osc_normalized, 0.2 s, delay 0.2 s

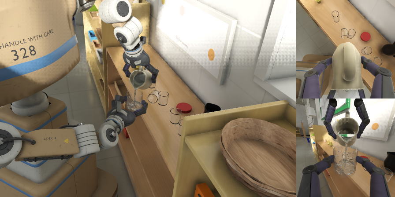R 350 156 139, -12 99 -5, 99 12 0, 51, tips 0 -35 146, 0 33 146. L 339 235 193, -1 45 -89, 99 13 6, 67, tips 0 45 146, 0 -39 147. Camera 734 -549 655, -36 77 -53, 89 45 4

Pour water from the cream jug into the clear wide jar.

[0.000, 0.000, 0.000, 0.000, 0.000, 0.000, 0.44, 0.000, 0.000, 0.000, 0.000, 0.000, 0.000, -0.003, 0.003, 0.004, 0.027, 0.000, 0.000, 0.17, 0.000, 0.000, 0.000, 0.000, 0.000, 0.000]
